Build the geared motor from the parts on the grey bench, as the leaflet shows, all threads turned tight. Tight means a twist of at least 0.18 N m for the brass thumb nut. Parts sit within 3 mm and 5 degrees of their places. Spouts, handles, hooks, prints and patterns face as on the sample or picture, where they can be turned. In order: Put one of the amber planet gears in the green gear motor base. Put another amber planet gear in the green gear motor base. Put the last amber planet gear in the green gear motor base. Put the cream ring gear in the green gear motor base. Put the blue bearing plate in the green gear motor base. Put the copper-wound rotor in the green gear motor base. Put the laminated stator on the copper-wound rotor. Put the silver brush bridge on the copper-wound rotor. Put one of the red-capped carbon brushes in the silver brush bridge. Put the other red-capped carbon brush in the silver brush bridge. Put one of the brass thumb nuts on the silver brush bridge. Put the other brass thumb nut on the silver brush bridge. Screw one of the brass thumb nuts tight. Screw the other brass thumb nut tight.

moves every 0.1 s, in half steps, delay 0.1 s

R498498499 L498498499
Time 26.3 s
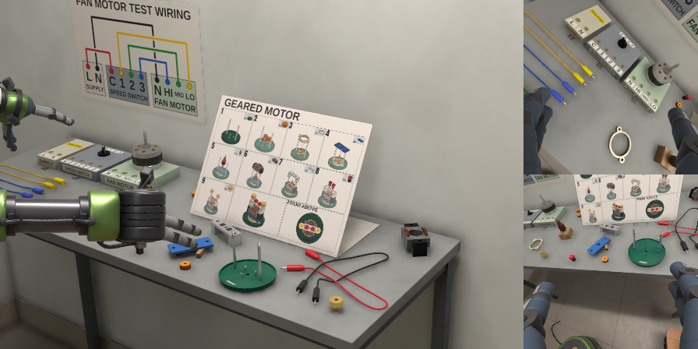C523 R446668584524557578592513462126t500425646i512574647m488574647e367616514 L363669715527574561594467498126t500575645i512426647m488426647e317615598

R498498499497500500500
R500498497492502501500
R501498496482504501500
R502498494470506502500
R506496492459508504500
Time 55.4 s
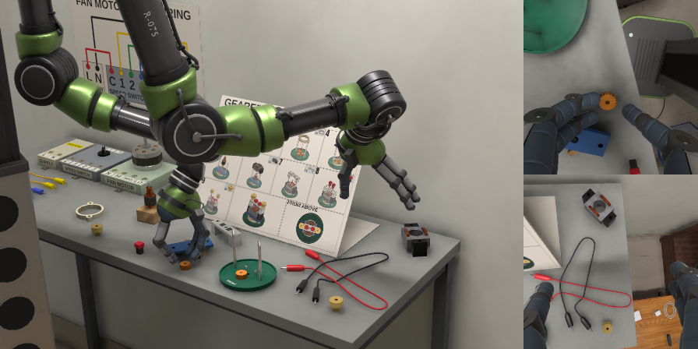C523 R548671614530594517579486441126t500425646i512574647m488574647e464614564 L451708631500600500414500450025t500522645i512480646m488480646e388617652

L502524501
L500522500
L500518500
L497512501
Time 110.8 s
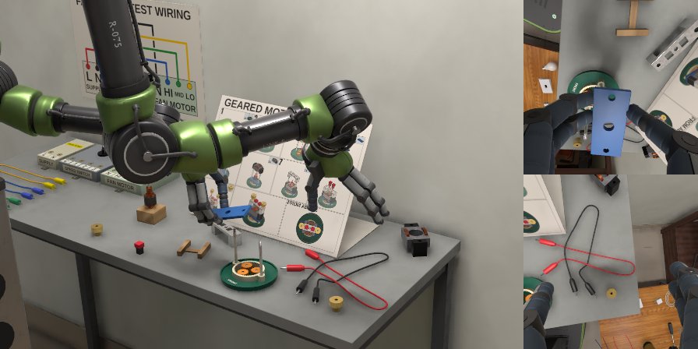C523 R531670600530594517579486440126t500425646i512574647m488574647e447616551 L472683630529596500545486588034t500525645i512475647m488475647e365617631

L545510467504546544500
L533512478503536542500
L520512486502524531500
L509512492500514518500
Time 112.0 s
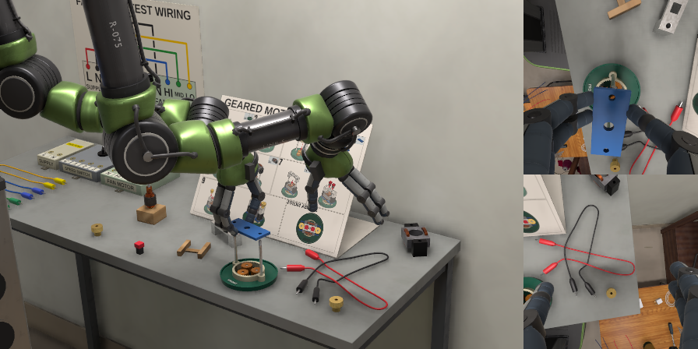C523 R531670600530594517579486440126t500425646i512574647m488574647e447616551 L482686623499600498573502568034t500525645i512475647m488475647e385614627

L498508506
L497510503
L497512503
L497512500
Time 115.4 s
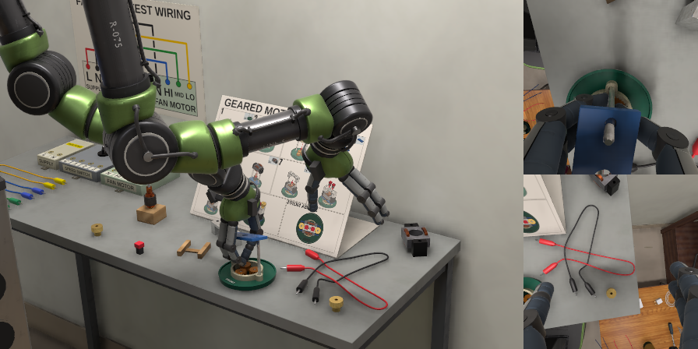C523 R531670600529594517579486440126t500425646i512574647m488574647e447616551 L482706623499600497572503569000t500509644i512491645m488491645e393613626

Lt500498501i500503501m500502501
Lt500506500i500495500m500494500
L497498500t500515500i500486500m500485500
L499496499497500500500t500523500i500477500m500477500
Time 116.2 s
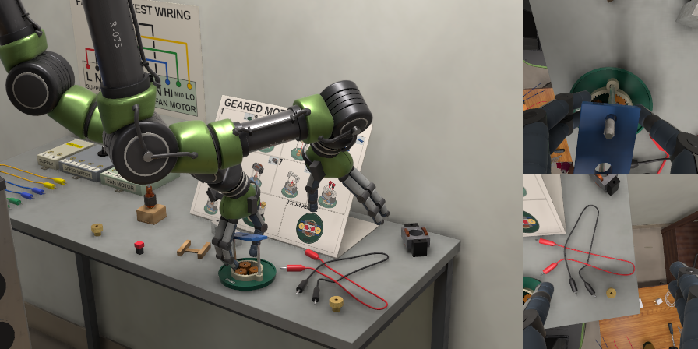C523 R531670600529594517579486440126t500425646i512574647m488574647e447616551 L482704623499600495572505569047t500533645i512469647m488468646e392613627

L503474497486504498500
L502472494484504497500
L501472496483504498500
L501470496481504497500
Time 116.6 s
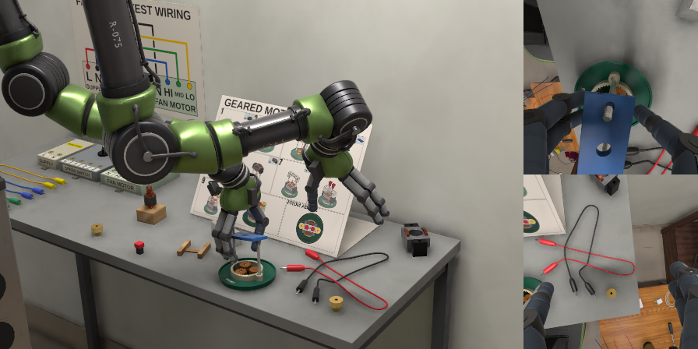C523 R531670600530594517579486440126t500425646i512574647m488574647e447616551 L482701622500599487574509567050t500534645i512468647m488467646e389614628

L503468497483504495500
L504468496483504495500
L501470496484504497500
L501472496484504497500
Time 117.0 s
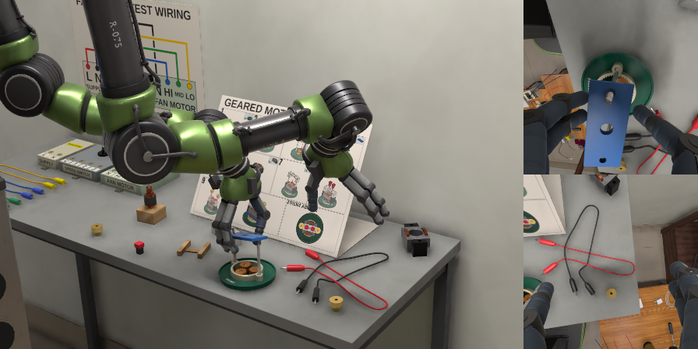C523 R531670600530594517579486440126t500425646i512574647m488574647e447616551 L483696622501598478575514565050t500534645i512468647m488467646e387614629

L500476497487502497500
L500480497489502498500
L500484497491502498500
L500488497
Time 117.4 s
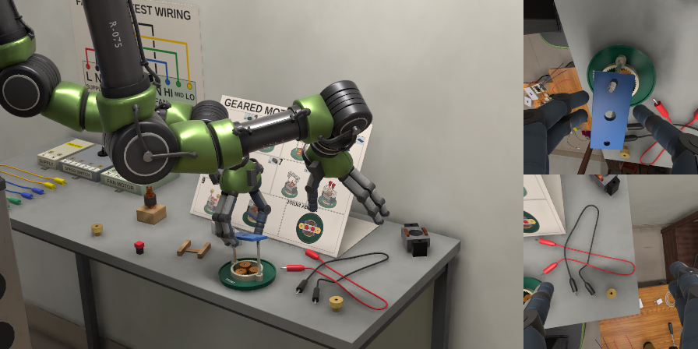C523 R531670600530594517579486440126t500425646i512574647m488574647e447616551 L483693621502596471576517562050t500534645i512468647m488467646e385615630

L499492499496500499500
hold
hold
hold
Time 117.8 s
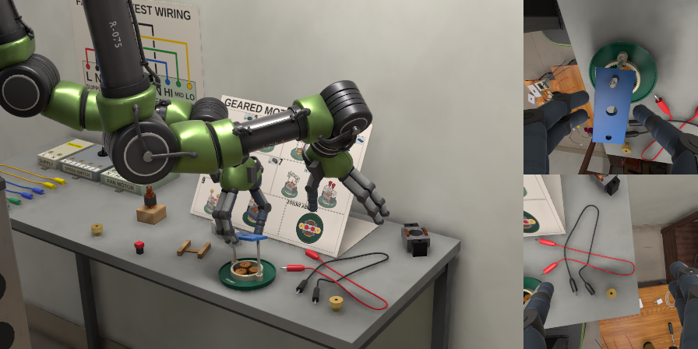C523 R531670600530594517579486440126t500425646i512574647m488574647e447616551 L484691620503595469577518562050t500534645i512468647m488467646e385615630

L499498501499500501500t500496500i500504500m500504500
L499498501497500503500t500495500i500505500
Li500505500m500505500
L499498501t500495500i500505500m500505500
Lt500495500i500505500m500505500
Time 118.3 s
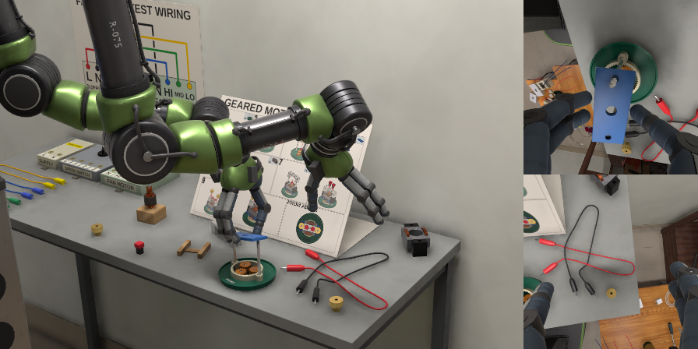C523 R531670600530594517579486440126t500425646i512574647m488574647e447616551 L484691621501595468576520562042t500530645i512471647m488470646e385614630

Lt500495500i500505500m500505500
Lt500501500i500501500m500505500
Lt500495499i500504499m500503500
Lt500489497i500509497m500507498
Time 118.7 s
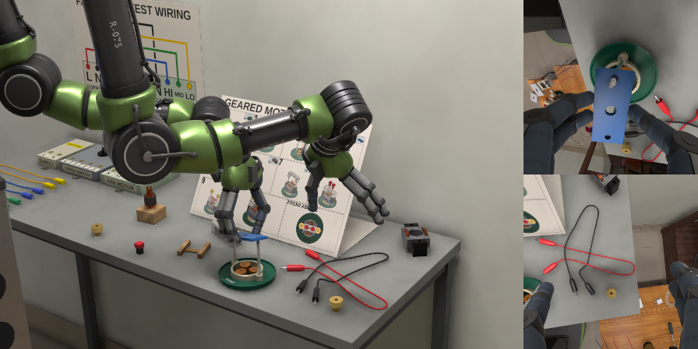C523 R531670600530594517579486440126t500425646i512574647m488574647e447616551 L484691621501595468576520562036t500527646i512474647m488474647e386614630

Lt500483495i500512496m500510497
hold
Li500513497m500511497
hold
L497498500503500500500
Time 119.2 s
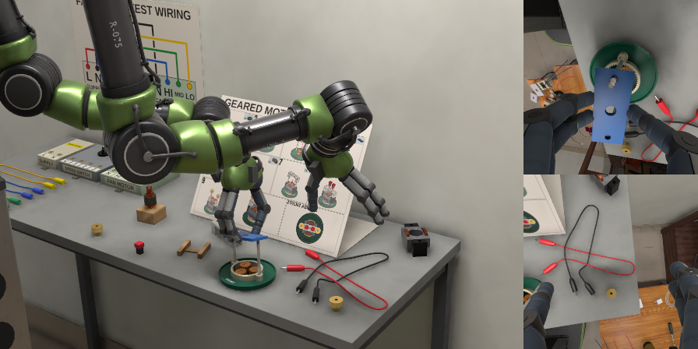C523 R531670600530594517579486440126t500425646i512574647m488574647e447616551 L484691621501595468576520562034t500526645i512475647m488475647e386614630

L497496500506498500500
L497496497513498498500
L497494497518496497500
L498490496524496497500
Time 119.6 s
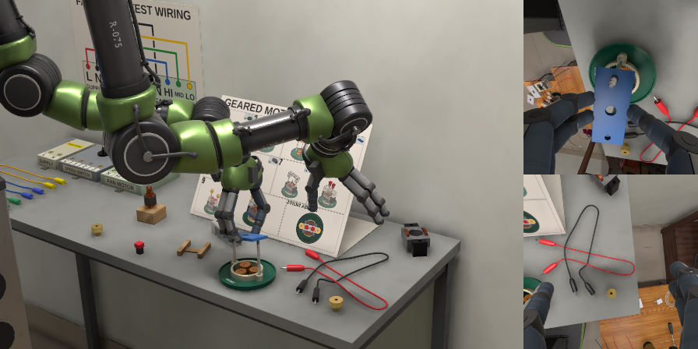C523 R531670600530594517579486440126t500425646i512574647m488574647e447616551 L484691621501595470576518563034t500526645i512475647m488475647e386614630

L498488496530496497500
L500486494533496499500
L498486493533498499500
L500488494529498504500
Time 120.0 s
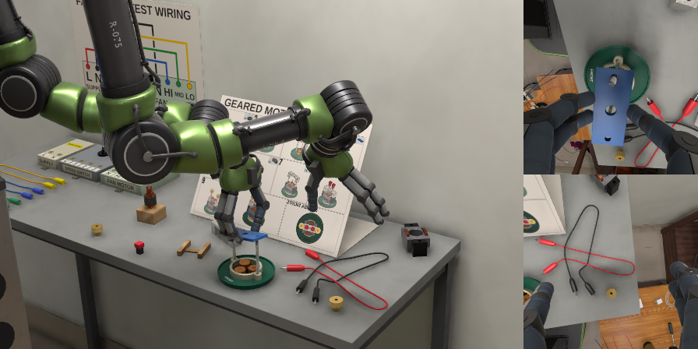C523 R531670600530594517579486440126t500425646i512574647m488574647e447616551 L484690620503599486574507566034t500526645i512475647m488475646e385615628

L498488496522500509500
L499486499516500509500
L499484499
L497486500
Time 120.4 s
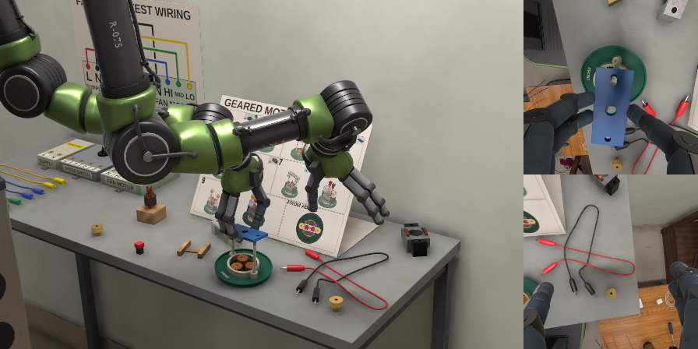C523 R531670600529594517579486440126t500425646i512574647m488574647e447616551 L484689620500600498574502567034t500526645i512475647m488475646e388614626

L497488500
hold
L497494500
hold
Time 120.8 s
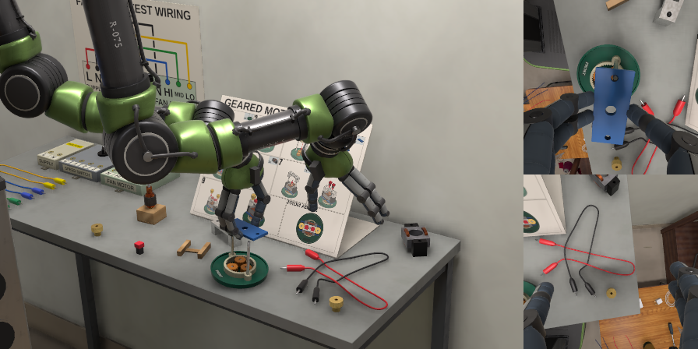C523 R531670600530594517579486440126t500425646i512574647m488574647e447616551 L484687620499600499574501567034t500526645i512475647m488475646e388614626

hold
hold
L494498500500504500500
L493500502500508500500
L490500502497512500500
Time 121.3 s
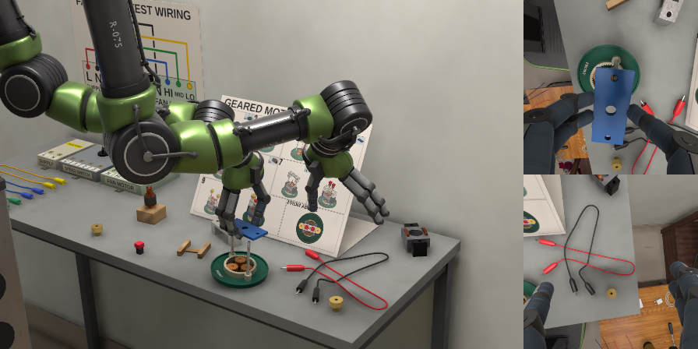C523 R531670600529594517579486440126t500425646i512574647m488574647e447616551 L484687620499600499574501567034t500526645i512475647m488475646e388614626

L490502502497514500500
L489502504497518500500
L489504504497520500500
L488504505496522499500
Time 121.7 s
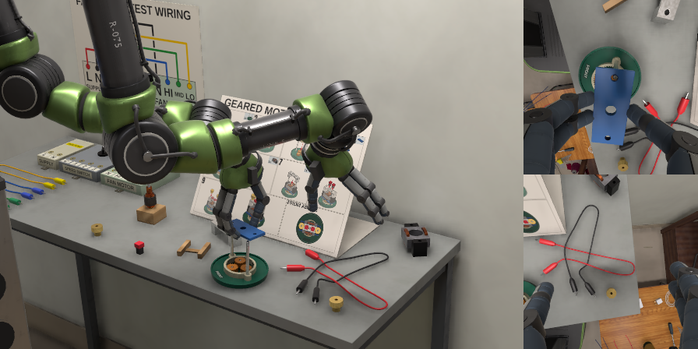C523 R531670600530594517579486440126t500425646i512574647m488574647e447616551 L483687621498600498579502561034t500526645i512475647m488475646e387614627

L488502505496520499500
L489502504496520499500
L489502504497518500500
L489502504497516500500
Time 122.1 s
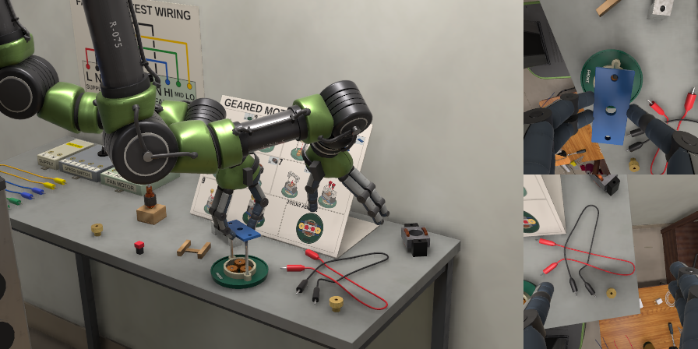C523 R531670600530594517579486440126t500425646i512574647m488574647e447616551 L481688621498600497585503553034t500526645i512475647m488475646e384615628

L492500503499514501500
L493500502500510500500
L494500500500506500500
hold
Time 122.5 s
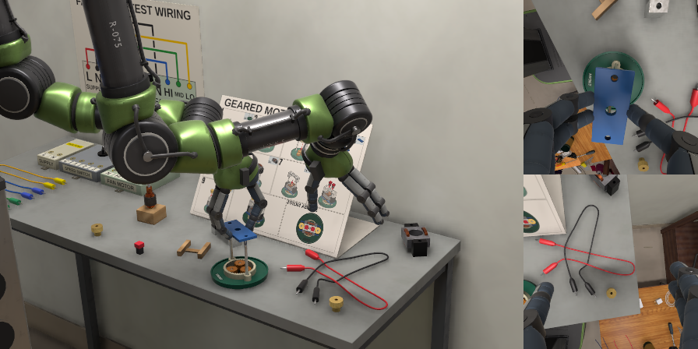C523 R531670600530594517579486440126t500425646i512574647m488574647e447616551 L480688622497600495589504545034t500526645i512475647m488475646e382615629

hold
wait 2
L497498500504502501500
L499500499509502502500
L499502499509502502500
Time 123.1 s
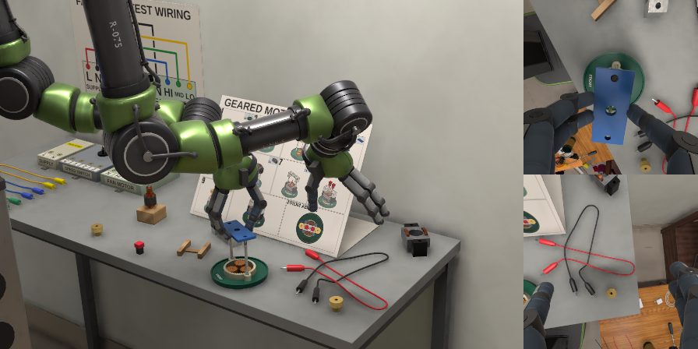C523 R531670600530594517579486440126t500425646i512574647m488574647e447616551 L480689622497600496590504544034t500526645i512475647m488475646e382615629

L499506499507502501500
L499508501
L499508501
L499510501
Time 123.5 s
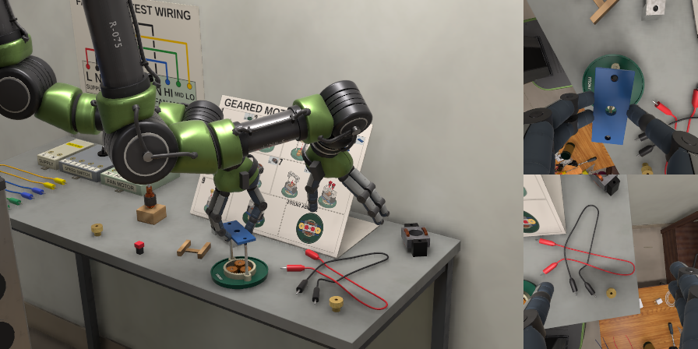C523 R531670600530594517579486440126t500425646i512574647m488574647e447616551 L480689622496600500590504543034t500526645i512475647m488475646e383615628

L497510500
hold
hold
L497502500
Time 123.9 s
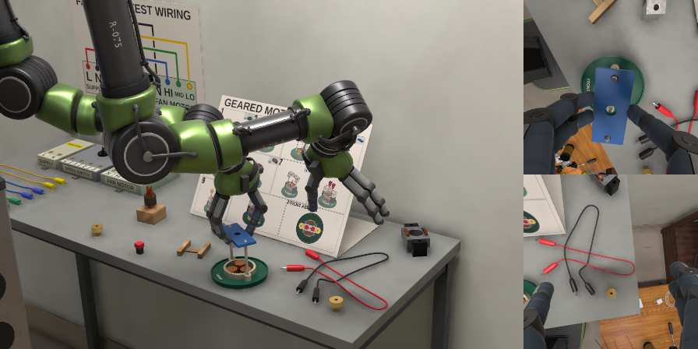C523 R531670600530594517579486440126t500425646i512574647m488574647e447616551 L480691622496600500590503543034t500526645i512475647m488475646e383615628

hold
L497500500
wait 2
L499504499
L499510499
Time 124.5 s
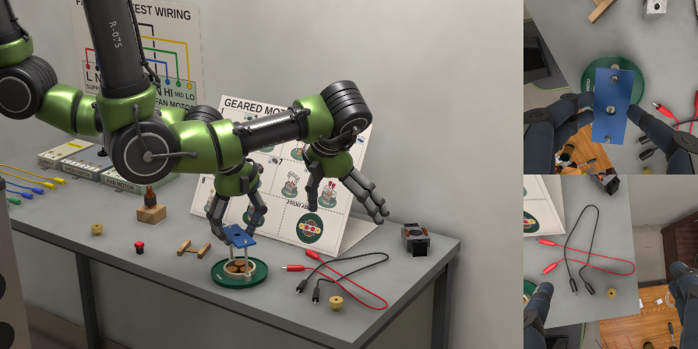C523 R531670600530594517579486440126t500425646i512574647m488574647e447616551 L480692622496600500590503543034t500526645i512475647m488475646e383615628

L499520499
L497530500
L497540500
L497544500
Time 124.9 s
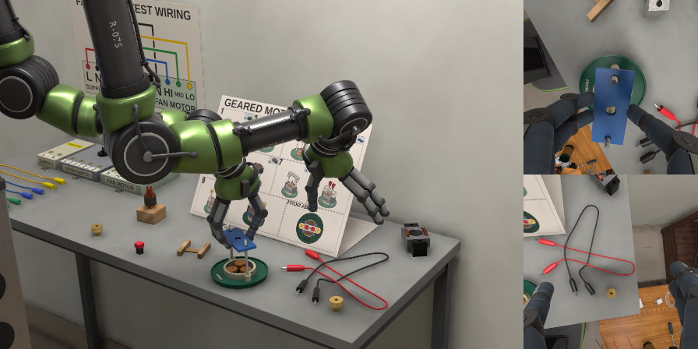C523 R531670600530594517579486440126t500425646i512574647m488574647e447616551 L480693622496600500590503543034t500526645i512475647m488475646e384615628

L497544500
L497542500
L497538500
L497534500
